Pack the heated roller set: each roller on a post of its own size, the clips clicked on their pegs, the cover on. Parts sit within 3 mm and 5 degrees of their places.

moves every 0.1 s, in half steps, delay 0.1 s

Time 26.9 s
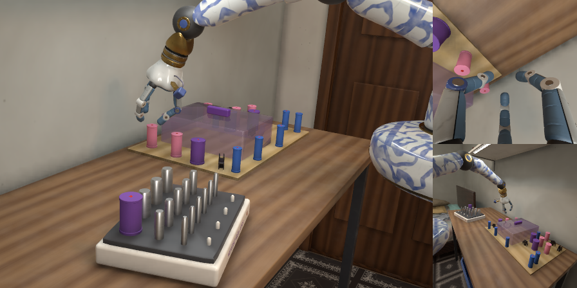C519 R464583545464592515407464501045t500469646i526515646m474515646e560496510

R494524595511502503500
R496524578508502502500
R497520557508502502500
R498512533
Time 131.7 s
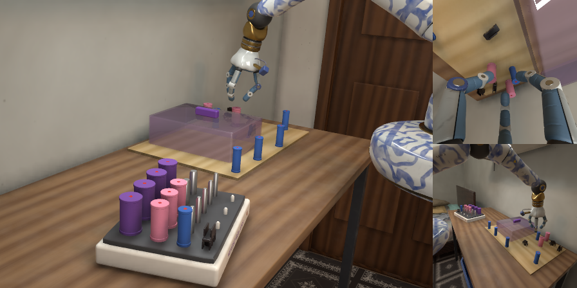C519 R522584618480597511402481494045t500469647i526515646m474516646e584490557

R508526539502510503500
R504514519
hold
hold
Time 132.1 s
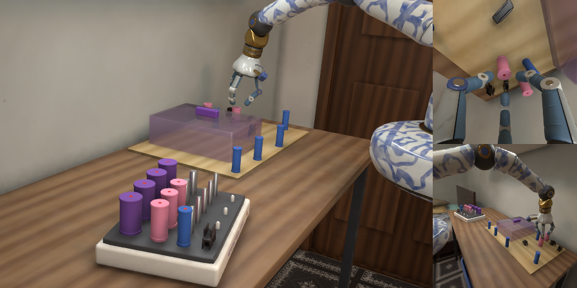C519 R524590630480597513402479503045t500469647i526515646m474516646e584498562

hold
hold
R499522498t500505500i497498501m503497501
R499544498
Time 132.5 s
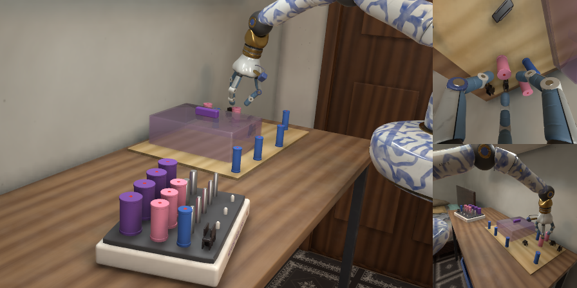C519 R524590630480597513402479503045t500469647i526515646m474516646e584498562

R497548499t500505500i496498500m504497500
R497534499t500505500i495497500m505497500
R499516498t500505500i495497500m506497500
R502506499t500505500i495498500
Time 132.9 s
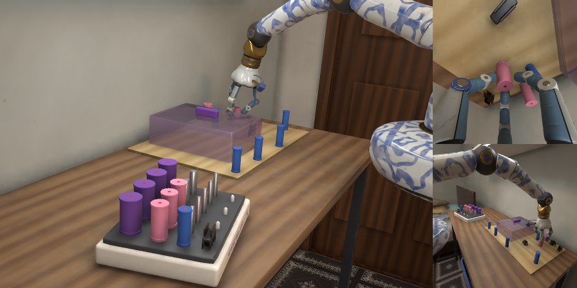C519 R523598630480597513402479503035t500475647i523513647m478513647e582503563

Rt500505500i495497500m505497500
Rt500501500i499500500
Rt500504498i494496497m507496497
Rt500508496i489493494m511494494
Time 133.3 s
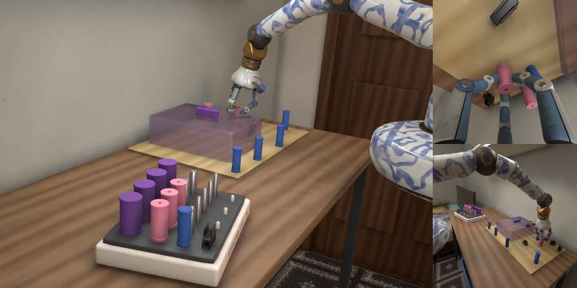C519 R524599629480597513402479503027t500479647i520511648m482511648e582503563

Rt500510495i487492493m513493493
Rt500508497i490495495m509495495
R499498498i490495495
R498486497i489494495
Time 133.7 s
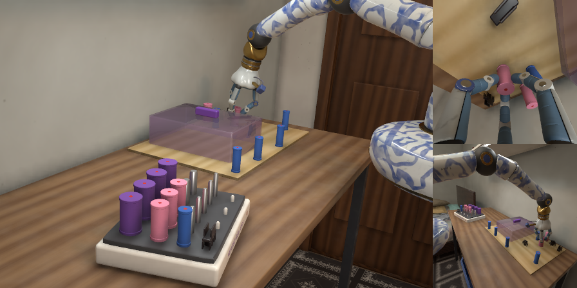C519 R524599629480597513402479503024t500480646i519510646m484510646e582503563

R499470494500498500500m509495496
R498444488499488498500t500508496e503468485
R497422479500476496500t500509496
R494408464501470493500i488493494m510494495
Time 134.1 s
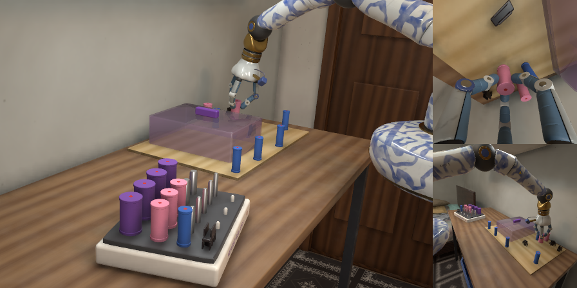C519 R523591628480597512402480497024t500480646i519510646m483509646e583499562

R492408449501470493500t500510496i487492494m512493495
R488424426499470494500i486492493m512493494
R484446406499470494500
R481464393499470494500
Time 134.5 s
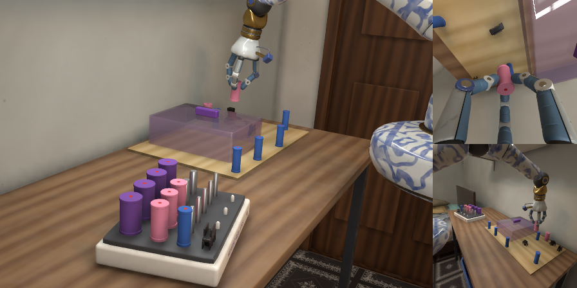C519 R521574615481598509404484476024t500480646i518510646m484509646e585486555

R479476390499468494500
R478486388497468495500
R479490390498470497500
R478492388498470497500
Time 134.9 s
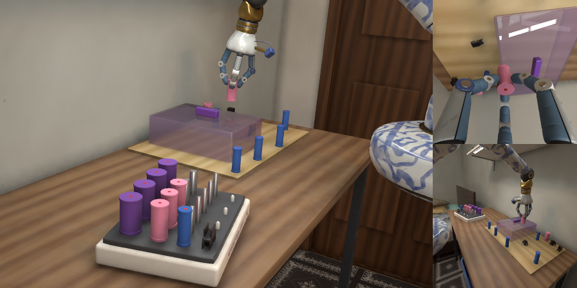C519 R516570592483598504412487455024t500480646i518510646m484509646e586476544

R480492387498468497500
R480492387498468497500
R479492390498470497500
R478492388498470497500
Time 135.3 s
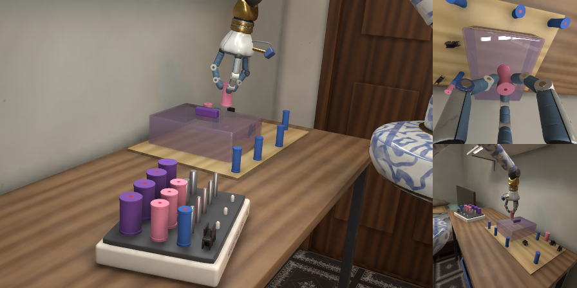C519 R512568569484599500424488437024t500480646i518510646m484509646e586469535

R478494388498470497500
R478492388498470497500
R479492390499470498500
R479492390497468499500
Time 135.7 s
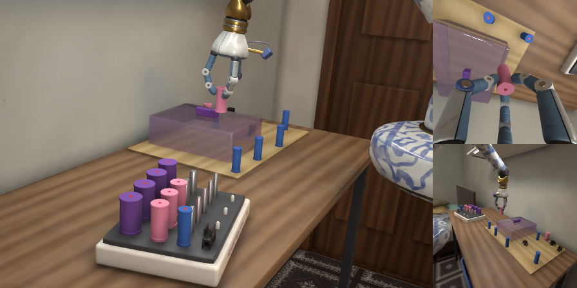C519 R508567548487599497437489423024t500480646i518510646m484509646e585467527

R481492389497468499500
R481492389497470499500t500511495i487491494m511493495e487500461
R478492388497470499500
R478492388496470500500
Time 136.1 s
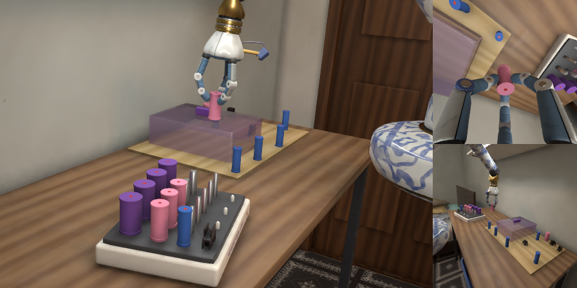C519 R504565525488599493455488411024t500480646i518510646m484509646e583466520

R478494388497468502500
R478492388497468502500
R478494388497470502500
R479496390497470502500
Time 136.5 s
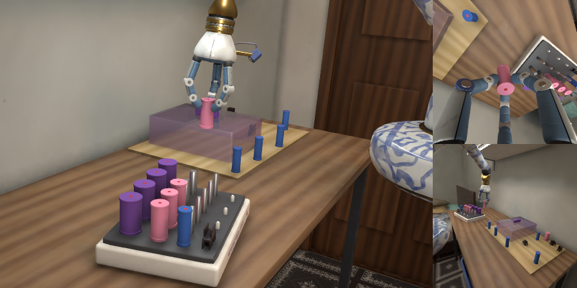C519 R498563499490599488479486403024t500480646i519510646m484509646e580468513

R479500390497470502500
R481508389497470502500
R480518392497470502500
R482528402496470505500
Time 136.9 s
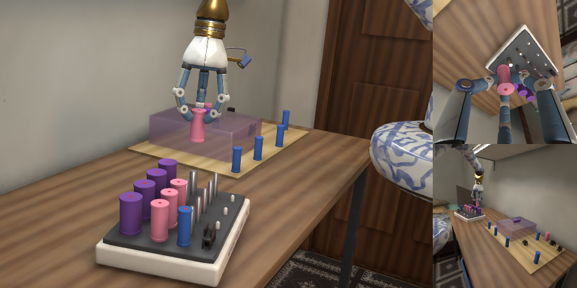C519 R495564478492598485498485401024t500480646i519510646m484509646e574473505

R483536418496470505500
R488536442496476505500
R494530464497482504500
R497516483
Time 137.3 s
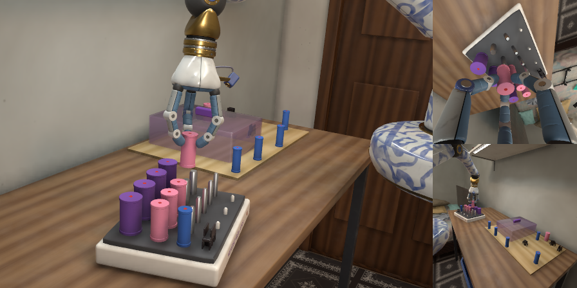C519 R491571460494598481520482404024t500480646i519510646m484509646e568482499

hold
hold
hold
hold
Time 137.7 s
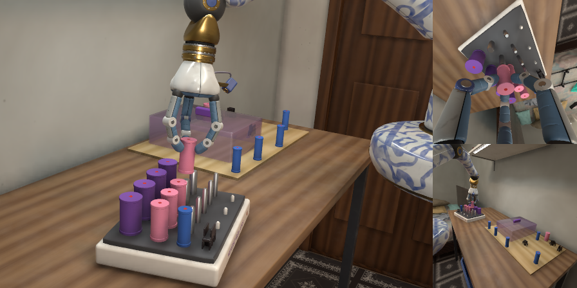C519 R491573459493598480522482404024t500480646i519510646m484509646e567483498

R499502498506500494500
R498506497511500491500
R497512495
R499514498503500498500
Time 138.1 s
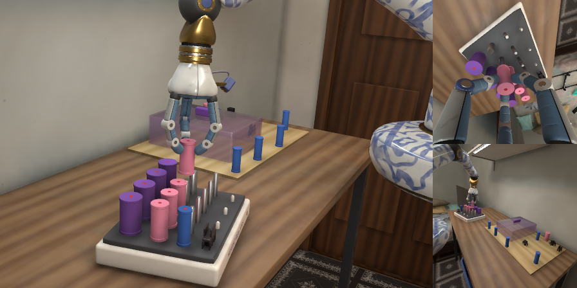C519 R490574458497599485522486403024t500480646i519510646m484509646e565486496

R501518502
R500524500
R500532500
R500540500
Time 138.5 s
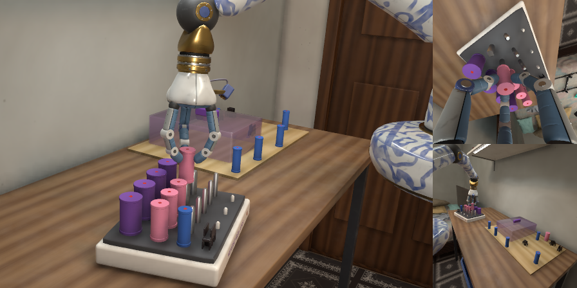C519 R491578458497599485522486403024t500480646i519510646m484509646e564488495

R500544500
R500544500
R500536500t501511495i486492493m510493495
R500524500
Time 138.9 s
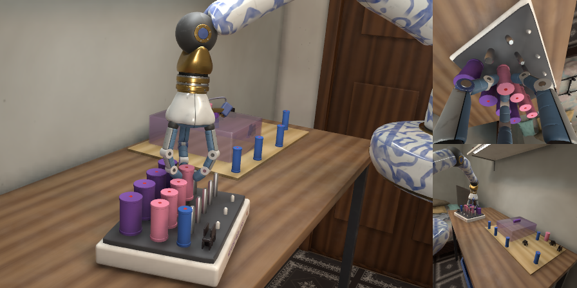C519 R491587458498599486522486403024t500480646i519510646m484509646e562492495

R500512500
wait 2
Rt500506498i493496497m505496498
R499502498t500500501i499500500m501500500
Rt500499500i501500500m499500500
R500500500t500498500i501501500m498501500
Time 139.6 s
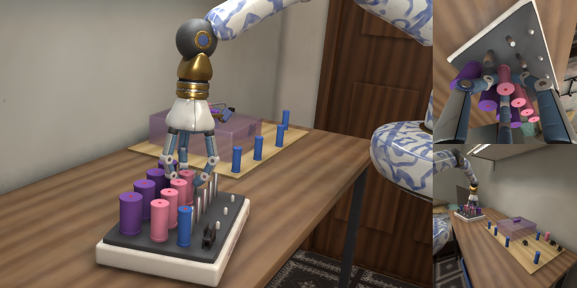C519 R491589458497599485522486403026t500479647i520510647m483509646e561493495

R500498500t500498499i501501500m498501500
R500494500t500498500i502501500m497501500
R500484500t500495500i504503500m495503500
R503472501502502499500t500496500i503502500m495503500
R504456503505514502500
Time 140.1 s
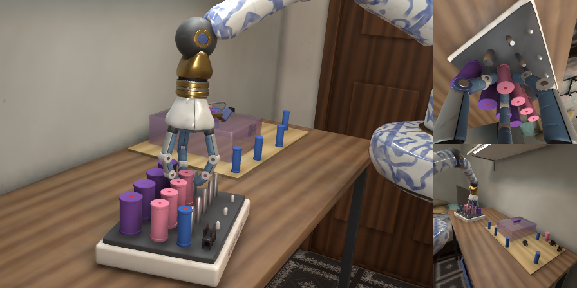C519 R490588458497599485522486403032t500476647i522512647m480511646e562493495

R506444510510526501500
R513444532513532502500
R523454556513534502500
R531474579513534502500
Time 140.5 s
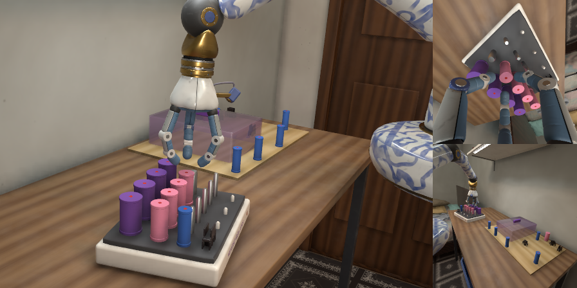C519 R491579460495599491510491401038t500473646i524513647m477513646e566485493

R538492591513534502500e538448511
R540508595514534504500
R541516596514536504500
R539522597512536505500
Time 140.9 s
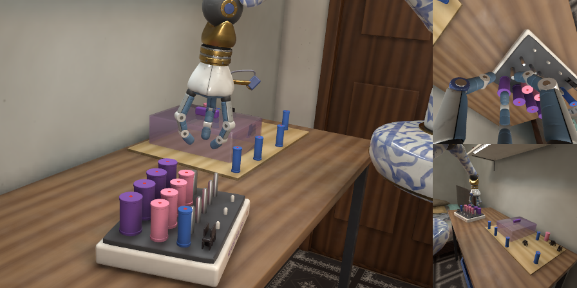C519 R498575477492600501485500401038t500473646i524513647m476513646e574474496

R539524597511534508500
R538524596511532508500
R540524595511534508500
R538528596512534509500
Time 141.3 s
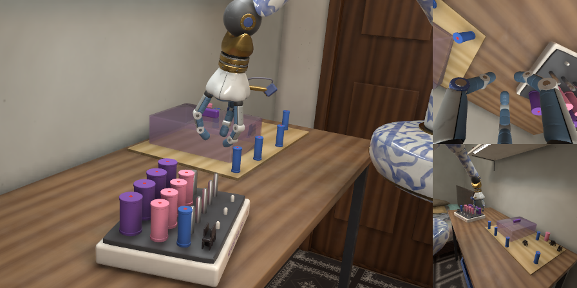C519 R507580500488599513459507409038t500473646i524513647m476513646e579468498

R539530593512534509500
R537528585511532512500
R531526575511532512500
R523522556509526511500
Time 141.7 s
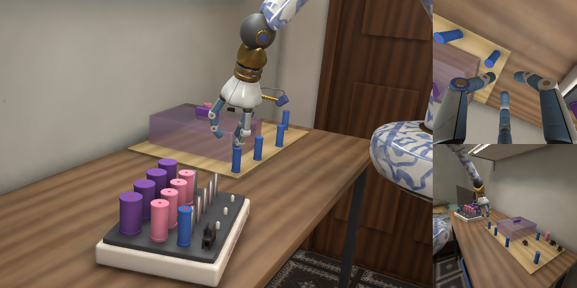C519 R515586519486596523437509423038t500473646i524513647m476513646e581467498

R514518538507520508500
R509510520
hold
hold
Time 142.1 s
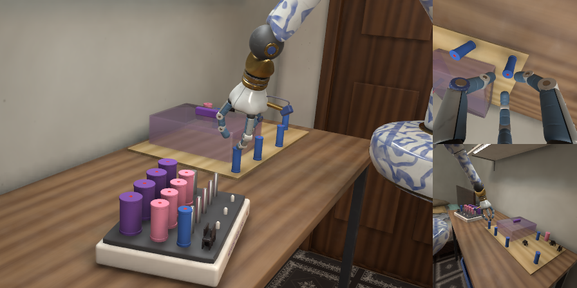C519 R519590528484594530426509433038t500473646i524513647m476513646e580468496

hold
hold
hold
R499522498t500502500i497499500m502499500
R499544498501502502500t500505500i495498500m504498500
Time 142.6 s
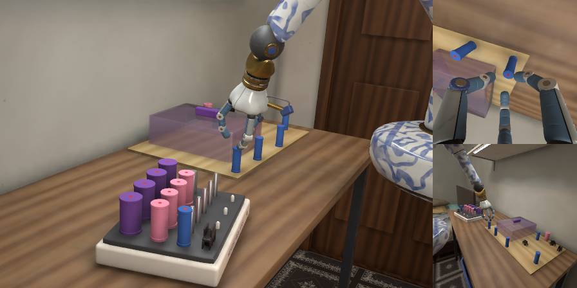C519 R519590528484594530426509433038t500473646i524513647m476513646e580468496

R499546498
R501534497t500505500i495497500m504498500
R502518499t500505500i495497500m504498500
Ri495497500m504498500
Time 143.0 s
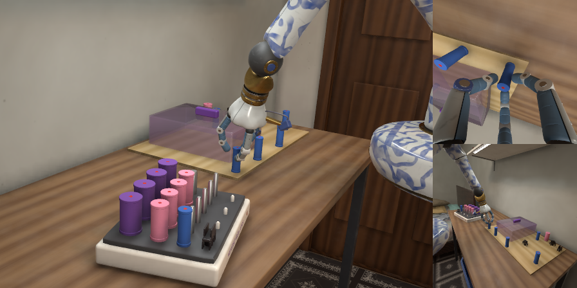C519 R519599528484594530426509434028t500478646i519511647m481511646e575473494

Rt500505500i495497500m504498500
Rt500505500i495497500m504498500
Rt500499500i499499499m502499500
Rt500503498i494496496m505497497
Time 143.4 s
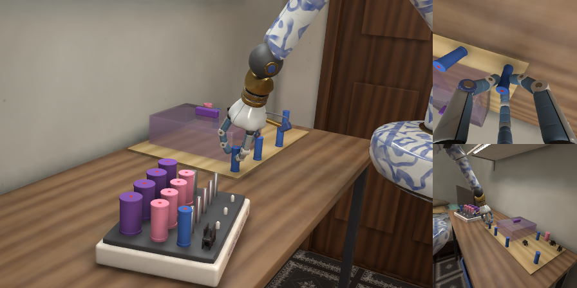C519 R519599528484594530426509434021t500482647i515509648m483510647e575473494

Rt500508496i489493493m510494494
Rt500512494i486492492m513492492
R499498498m511493494
R499488494t500508497i492495496m506495497
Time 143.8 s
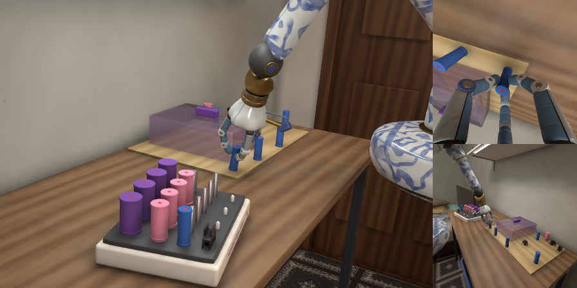C519 R519599528484594530426509434017t500482646i513508646m486509645e575473494

R498472488500498500500t500507497
R495454471499490498500
R489438451498482497500
R483436429498478497500
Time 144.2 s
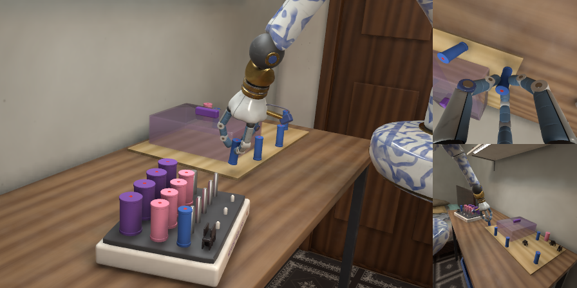C519 R518592523483594529429509430017t500482646i513508646m485509646e578470493

R479442411498478497500t500509496i491494495m508494496e532476480
R477452398498478497500t500510496i490493495m509493495e524486473
R475460395498478497500t500511495i489492494m511492494e515492473
R475466395497478499500e509498474
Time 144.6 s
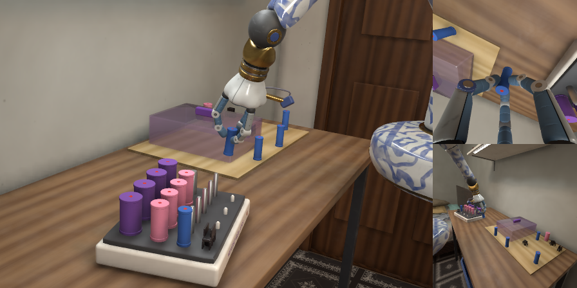C519 R514582507481595526440509421017t500482646i513508646m485509646e584465490

R474472393497476499500t500507497i493494496m506494497
R474474393497476499500
R474474393497478499500
R476474392497478499500
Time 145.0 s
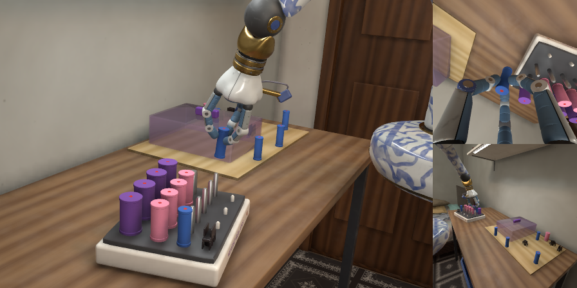C519 R508575482478595520456509411017t500482646i513508646m485508646e586465485

R475476390499476498500
R473478391500476500500t500509496m507494496
R473480391498478501500
R475484390498478501500
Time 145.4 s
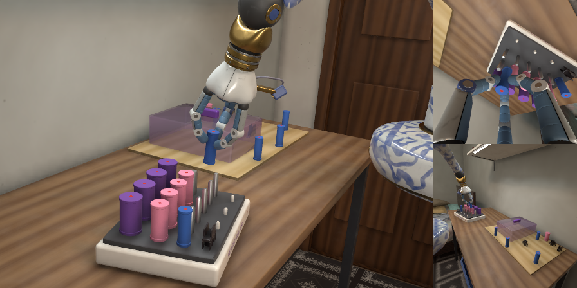C519 R502570459476596516471509405017t500482646i513508646m485508646e583469479

R476492392499476503500
R477504398499476503500i492493496m508494496
R479514411499478503500t500510495i491492495m509493495
R484520435499482503500t500511495i489492494m511492494
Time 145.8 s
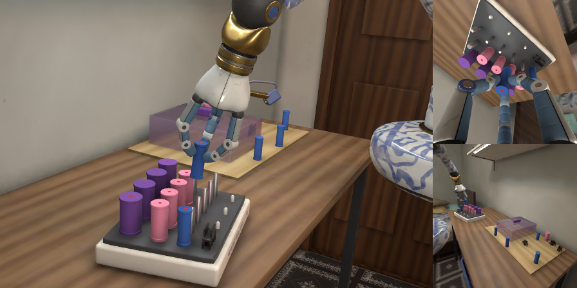C519 R497569437473596512487508401017t500482646i513508646m485508646e579478471

R488520459499486503500
R495512480498492501500
Rt500508496i494494496m506494496
hold
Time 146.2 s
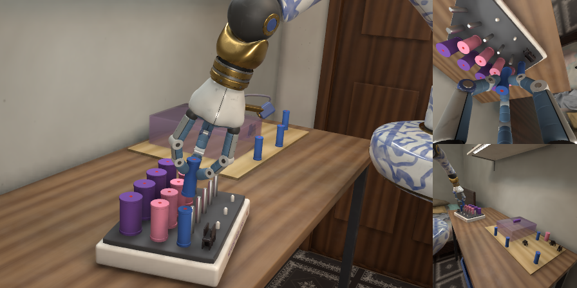C519 R495573430472595509495508400017t500483646i513507646m485508646e577484466

hold
Rm506494497
hold
hold
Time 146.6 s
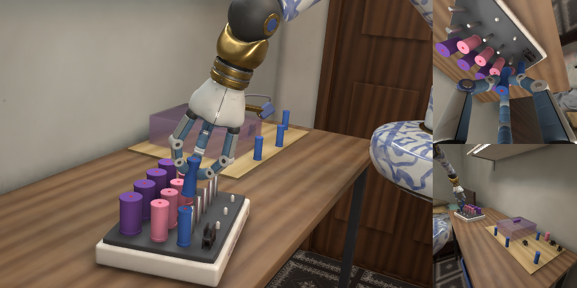C519 R495573430471595509495508400017t500482646i513507646m485508646e577484467

R503504501499500489500
R503510501498498480500
R500514500498498485500
R500516500499500494500
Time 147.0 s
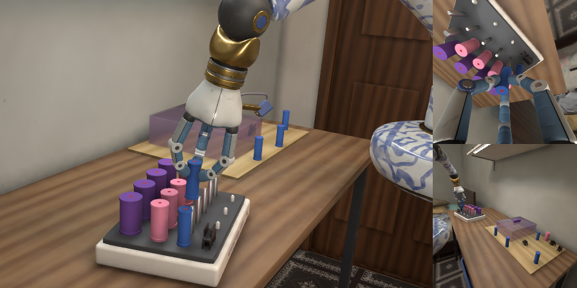C519 R495574430479597508496507400017t500482646i513507646m485508646e574487467

R502518499
R500524500
R498532501
R500538500
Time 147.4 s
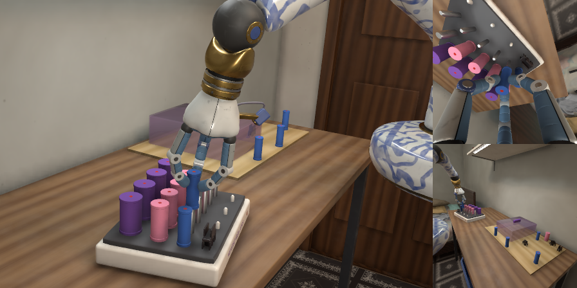C519 R495578430481598508496507400017t500482646i513507646m485508646e572490467

R500544500
R500544500
R500536500
R500524500
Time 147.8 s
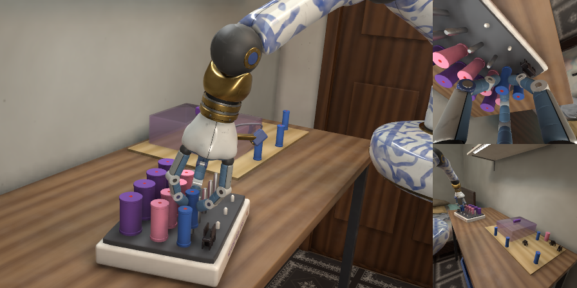C519 R495586430481598508496507400017t500482646i513507646m485508646e571494466

R500512500
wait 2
R500500500t500508497i495495497m505495497
R500498500t500503499i498498499m502498499
Rt500499500i501500500m499500500
R500498500t500499500i501501500m499501500
